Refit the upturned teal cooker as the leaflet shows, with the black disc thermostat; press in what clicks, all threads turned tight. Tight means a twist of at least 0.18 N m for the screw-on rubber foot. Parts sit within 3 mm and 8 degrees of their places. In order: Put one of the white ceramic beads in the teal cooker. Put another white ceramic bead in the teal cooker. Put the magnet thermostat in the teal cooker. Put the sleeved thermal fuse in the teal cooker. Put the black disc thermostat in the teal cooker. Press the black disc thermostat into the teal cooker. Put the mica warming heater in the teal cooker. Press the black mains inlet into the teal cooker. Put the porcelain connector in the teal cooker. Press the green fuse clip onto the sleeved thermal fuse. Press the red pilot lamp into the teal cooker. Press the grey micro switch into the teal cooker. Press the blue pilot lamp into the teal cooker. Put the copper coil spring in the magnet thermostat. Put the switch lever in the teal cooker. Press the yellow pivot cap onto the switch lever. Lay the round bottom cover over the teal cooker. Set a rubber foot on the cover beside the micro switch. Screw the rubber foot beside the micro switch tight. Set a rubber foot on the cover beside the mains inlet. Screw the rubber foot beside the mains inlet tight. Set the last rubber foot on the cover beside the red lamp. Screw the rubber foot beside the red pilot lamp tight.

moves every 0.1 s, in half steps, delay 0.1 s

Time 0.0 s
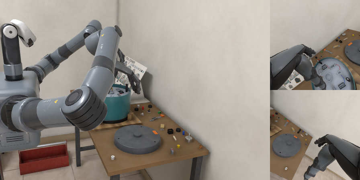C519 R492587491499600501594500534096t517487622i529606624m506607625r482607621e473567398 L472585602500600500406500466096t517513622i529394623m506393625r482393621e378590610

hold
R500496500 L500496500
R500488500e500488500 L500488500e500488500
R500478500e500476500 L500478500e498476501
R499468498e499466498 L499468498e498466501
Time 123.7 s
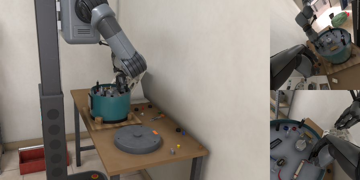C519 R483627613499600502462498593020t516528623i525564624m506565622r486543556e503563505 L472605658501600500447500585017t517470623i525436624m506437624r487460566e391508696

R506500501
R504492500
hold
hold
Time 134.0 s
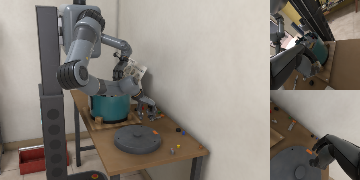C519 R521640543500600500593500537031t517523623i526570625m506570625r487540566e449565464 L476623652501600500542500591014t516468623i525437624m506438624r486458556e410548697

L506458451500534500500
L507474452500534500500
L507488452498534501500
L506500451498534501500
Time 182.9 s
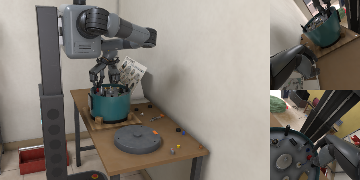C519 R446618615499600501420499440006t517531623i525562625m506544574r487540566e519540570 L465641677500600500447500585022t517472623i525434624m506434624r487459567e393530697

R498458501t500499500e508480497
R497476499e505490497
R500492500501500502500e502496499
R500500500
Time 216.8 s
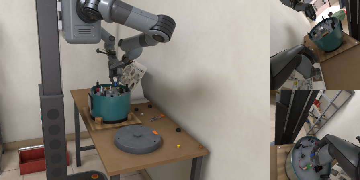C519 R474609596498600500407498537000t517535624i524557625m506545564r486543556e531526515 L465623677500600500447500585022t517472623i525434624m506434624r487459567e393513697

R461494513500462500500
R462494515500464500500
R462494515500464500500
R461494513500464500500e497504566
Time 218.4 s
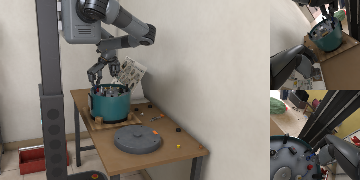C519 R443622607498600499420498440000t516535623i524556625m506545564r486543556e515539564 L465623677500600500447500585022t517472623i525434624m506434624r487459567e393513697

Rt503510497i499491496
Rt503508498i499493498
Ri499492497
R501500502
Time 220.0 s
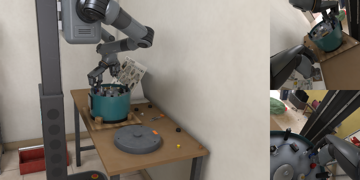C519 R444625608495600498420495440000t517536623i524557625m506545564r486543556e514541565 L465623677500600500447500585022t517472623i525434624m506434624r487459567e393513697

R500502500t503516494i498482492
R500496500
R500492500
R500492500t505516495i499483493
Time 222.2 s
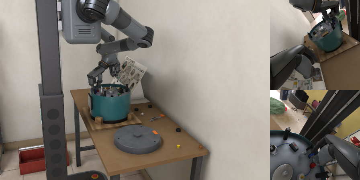C519 R443625608495600498420495441000t517536624i524556625m506545564r486543556e514541565 L465623677500600500447500585022t517472623i525434624m506434624r487459567e393513697

R500500493t503508498i499493498
R504500495i499492497
hold
R503502501
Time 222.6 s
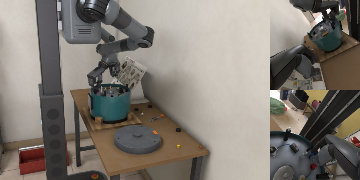C519 R444625607495600498420495441000t518535624i524557625m506545564r486543556e514541564 L465623677500600500447500585022t517472623i525434624m506434624r487459567e393513697

R500504504
hold
hold
hold
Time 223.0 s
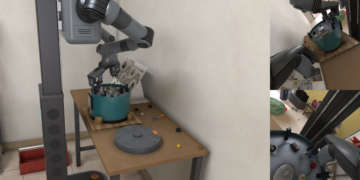C519 R444626607495600498420495440000t518535624i524557625m506545564r486543556e514541564 L465623677500600500447500585022t517472623i525434624m506434624r487459567e393513697

R500502500
Rt501506498i499495498
R500502500t501502499i500498499
Rt500499500i500501500
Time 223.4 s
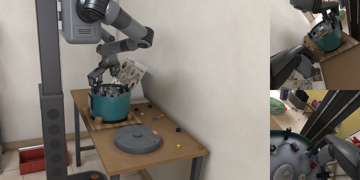C519 R444626607495600498420495440000t518535624i524557625m506545564r486543556e514541564 L465623677500600500447500585022t517472623i525434624m506434624r487459567e393513697

Rt500499500i500501500
Rt500498500i500501500
Rt500497500i500502500
Rt500496500i500505500m500500502r500499502
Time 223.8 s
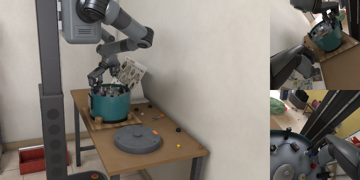C519 R444626607495600498420495440003t518532624i525559625m506545564r486543556e514541564 L465623677500600500447500585022t517472623i525434624m506434624r487459567e393513697

Ri500504500m500499505r500499505
Rt499499500m500498507r500499505
Rm500499507r500499505
R500496500m500500506r500499505
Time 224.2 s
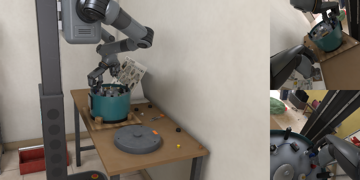C519 R444626607495600498420495440007t517530624i525563625m506543571r487542562e514541564 L465623677500600500447500585022t517472623i525434624m506434624r487459567e393513697

R500482500r500499504
R499468498t500504500i500497500r500499503
R497464499502500496500t500506500i500494500m500500501
R497470499506500494500t500506500
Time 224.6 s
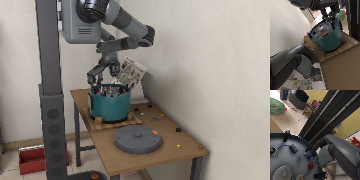C519 R443621607496600499420497440003t517533624i525560625m506544574r487540566e515539564 L465623677500600500447500585022t517472623i525434624m506434624r487459567e393513697

R499484498t500505500i499494500
R499496498t500505500i500494500
Rt500505500i499494500
Rt500502499i500497499
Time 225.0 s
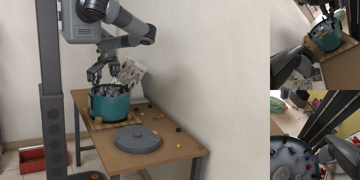C519 R443619607498600501420499440000t517539624i524553626m506543575r487540566e516537564 L465623677500600500447500585022t517472623i525434624m506434624r487459567e393513697

Rt500506498i499493497m500500499r500500499
Rt501510497i499489496m500500497r500500497
R500504500t501507498i499492498
R501528494t501504499i500496499m500500497r500500497
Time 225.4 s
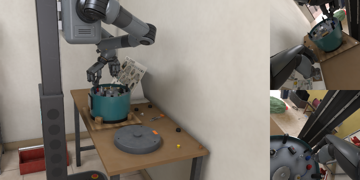C519 R443619607498600501420499440000t516541623i524551625m506544572r487540564e516537564 L465623677500600500447500585022t517472623i525434624m506434624r487459567e393513697

R503550491m500500497r500500497
R505538492t501503499m500500497r500501498
R503520493t501505499i499493498
R500506500t502506499i499492497r500501499e499498506
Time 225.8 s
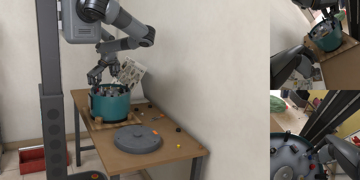C519 R444624607498600501420499440000t515542623i524552625m506544569r487541561e515539563 L465623677500600500447500585022t517472623i525434624m506434624r487459567e393513697

R498494504t502505499
R498490504500500500500t502502499i500498499m500500501r500500501
R499492503t502495500i501507501m500500504r500499504
Rt502491500i501514501m500500506r500499505
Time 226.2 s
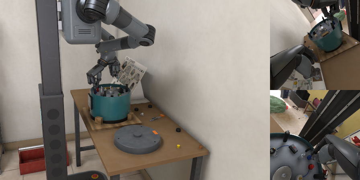C519 R443622607498600501420499440000t515539624i524549624m506543570r487541562e516538564 L465623677500600500447500585022t517472623i525434624m506434624r487459567e393513697

R500502500t502491500i502516502r500499504
R501508502i501509499
R501514502t500497500r500500501
R502516499
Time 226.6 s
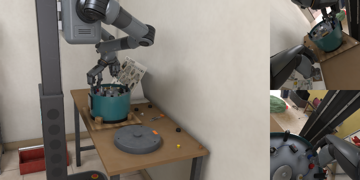C519 R443624607498600501420499440006t517530624i525562625m506544575r487540566e515539564 L465623677500600500447500585022t517472623i525434624m506434624r487459567e393513697

R502516499
R500512500
R500508500
R500504500
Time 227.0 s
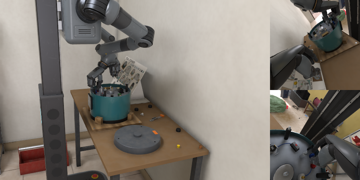C519 R444627607498600501420499440007t517530624i525563625m506544575r487540567e514541564 L465623677500600500447500585022t517472623i525434624m506434624r487459567e393513697

hold
Rt500503500i500498500
Rt500506500i500495500
hold
Rt500505500i500495500
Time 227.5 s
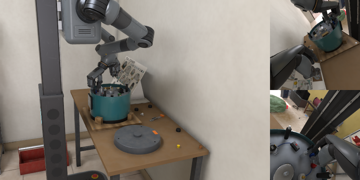C519 R443627607498600501420499440001t517534624i525559625m506544575r487540567e514541564 L465623677500600500447500585022t517472623i525434624m506434624r487459567e393513697

Rt500501500i500499500
Rt501505498i500495498m500500499r500500499
Rt501509497i499491496m500500497r500500497
Rt501511496i499489495
Ri499490496m500500497r500500497
R500496500m500500497r500500497
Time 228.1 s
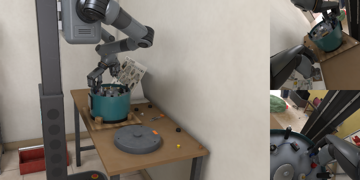C519 R444627607498600501420499440000t517536623i524557624m506544572r487540564e514541564 L465623677500600500447500585022t517472623i525434624m506434624r487459567e393513697

R500494500m500500497r500500497
Rm500500497r500500497
hold
Rt502510497i499489496m500500497r500501497
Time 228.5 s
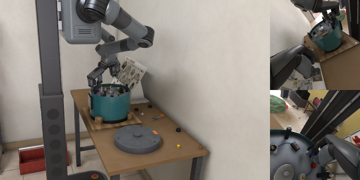C519 R444627607498600501420499440000t516536623i524558624m506544568r487540560e514541564 L465623677500600500447500585022t517472623i525434624m506434624r487459567e393513697

hold
Rt501507498i499492497
Rt501503499i500497499m500500501r500499501
Rt500499500i500501500m500500502r500499502
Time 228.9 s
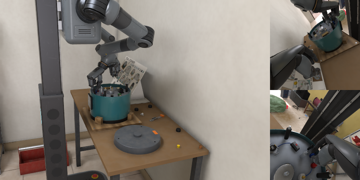C519 R444627607498600501420499440000t516535623i524558625m506544566r487541558e514541564 L465623677500600500447500585022t517472623i525434624m506434624r487459567e393513697

Rt500499500i500501500
Rt500498500i500502500
Rt500498500i500502500
Rt500498500i500502500
Rt500497500m500500502r500500502
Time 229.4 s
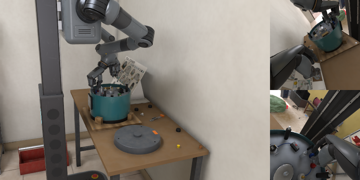C519 R444626608498600501420499440003t516533623i525561625m506544568r487540559e514540564 L465623677500600500447500585022t517472623i525434624m506434624r487459567e393513697

Ri500501500m500500504r500500504
Rt501498500i500501500m500500505r500500505
R499496498m500500504r500500504
R499484498i500501500m500500503r500500503
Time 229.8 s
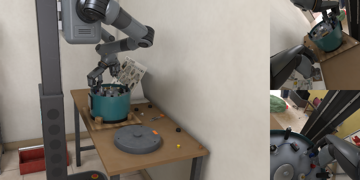C519 R443626607498600501420499440006t517530623i525562625m506543573r487540565e514540564 L465623677500600500447500585022t517472623i525434624m506434624r487459567e393513697

R500472500
R500466500
R500466500r500500501
R500478500
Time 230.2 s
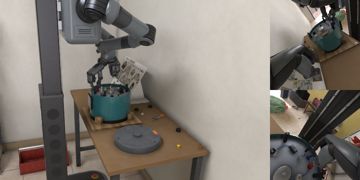C519 R444619607498600501420499440007t517530623i525563625m506543574r487540566e517537564 L465623677500600500447500585022t517472623i525434624m506434624r487459567e393513697

hold
hold
hold
R508484495500508500500t500497500i500503500
R520468487500518500500
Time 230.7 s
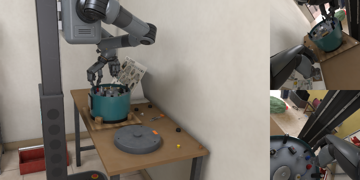C519 R444618607498600501420499440007t517530623i525563625m506543574r487540567e517537564 L465623677500600500447500585022t517472623i525434624m506434624r487459567e393513697

R530464480500528500500
R537468476498532501500e541472442
R541474476498534501500
R541480476500536500500
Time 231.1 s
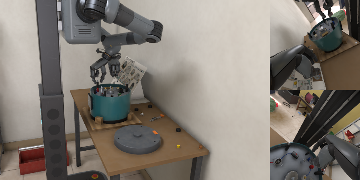C519 R451610603498600501409499460011t517527623i525566625m506543574r487540567e526531550 L465623677500600500447500585022t517472623i525434624m506434624r487459567e393513697

R541486476501538502500
R541494476501536502500
R540498474498536501500
R540502474498536501500
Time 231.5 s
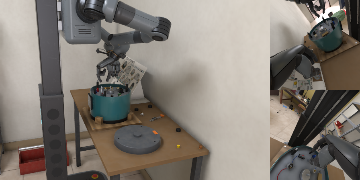C519 R461608598498600502401498487011t517527623i525566625m506543574r487540567e531527533 L465623677500600500447500585022t517472623i525434624m506434624r487459567e393513697

R541504476500536500500
R542504477500536500500
R541504476500536500500
R541506476500536500500
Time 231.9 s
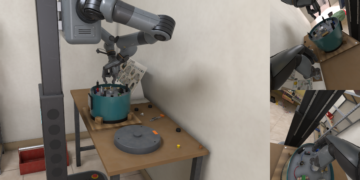C519 R469608593498600501401498512011t517527623i525566625m506543574r487540567e532525521 L465623677500600500447500585022t517472623i525434624m506434624r487459567e393513697

R541506476500536500500
R543506474500538500500
R543506474500538500500
R541508476500536500500e484480446
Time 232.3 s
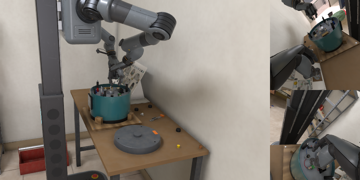C519 R480610586498600501410498543011t517527623i525566625m506543574r487540567e528521502 L465623677500600500447500585022t517472623i525434624m506434624r487459567e393513697

R541508476500536500500
R541508476500536500500
R541508476500536500500
R542508477500536500500
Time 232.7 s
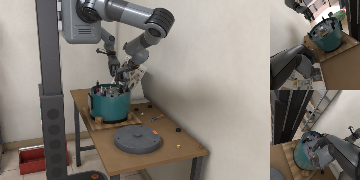C519 R488612582498600501423498563011t517527623i525566625m506543574r487540567e525518493 L465623677500600500447500585022t517472623i525434624m506434624r487459567e393513697

R542508477499536498500
R541510476499536498500
R541510476500536500500
R543510474500536500500
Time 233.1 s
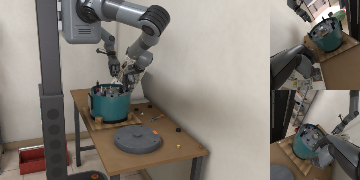C519 R497614576499600501443499582011t517527623i525566625m506543574r487540567e519516484 L465623677500600500447500585022t517472623i525434624m506434624r487459567e393513697

R543510474500536500500
R543510474500536500500
R541510476502536499500
R541512476502536499500
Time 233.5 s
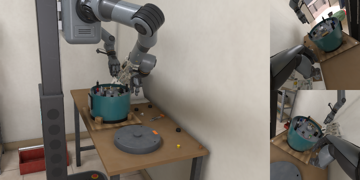C519 R508616570498600501471499596011t517527623i525566625m506543574r487540567e511516475 L465623677500600500447500585022t517472623i525434624m506434624r487459567e393513697

R543512474500538500500
R541512476500538500500
R542514477499536498500
R542514477500536500500
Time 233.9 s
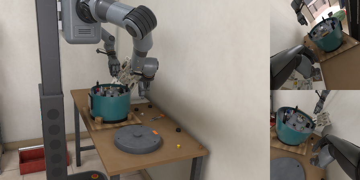C519 R516619565498600501496499600011t517527623i525566625m506543574r487540567e506518470 L465623677500600500447500585022t517472623i525434624m506434624r487459567e393513697

R542514477500536500500
R541512476500536500500
R541512476500536500500
R541514476499538498500
